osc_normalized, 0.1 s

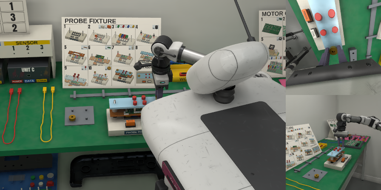R 682 -63 114, 0 1 -100, 97 -26 0, 24. Camera -642 568 1205, 74 -32 -60, -37 -93 3

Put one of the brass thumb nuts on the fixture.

[0.000, 0.000, 0.000, -0.001, 0.003, -0.041, 0.61]
